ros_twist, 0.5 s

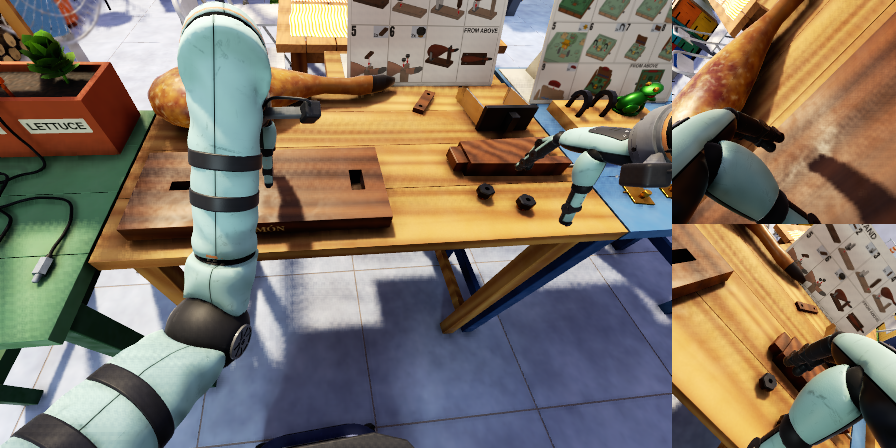R 446 -343 143, -1 0 -100, 100 0 -1, 81, tips 13 -10 103, 18 89 104, 3 90 105. L 589 27 95, -14 0 -99, -99 0 14, 81, tips 13 10 103, 18 -89 104, 3 -89 105. Base. Head -9 37. Camera 232 -15 413, 57 -12 -81, -15 -99 4

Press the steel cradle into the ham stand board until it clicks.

right_twist: {linear: {x: -0.005, y: -0.002, z: -0.031}, angular: {x: 0.00, y: -0.02, z: 0.00}}
right_gripper: {position: 0.081}
right_thumb: {thumb_x: 0.000, thumb_y: 0.000, thumb_z: 0.000}
right_index: {index_x: 0.000, index_y: 0.000, index_z: 0.000}
right_middle: {middle_x: 0.000, middle_y: 0.000, middle_z: 0.000}
left_twist: {linear: {x: 0.009, y: -0.001, z: -0.093}, angular: {x: -0.01, y: 0.08, z: 0.00}}
left_gripper: {position: 0.081}
left_thumb: {thumb_x: 0.000, thumb_y: 0.000, thumb_z: 0.000}
left_index: {index_x: 0.000, index_y: 0.000, index_z: 0.000}
left_middle: {middle_x: 0.000, middle_y: 0.000, middle_z: 0.000}
cmd_vel: {linear: {x: 0.000, y: 0.000}, angular: {z: 0.000}}
head: {pan: 0.00, tilt: 0.00}
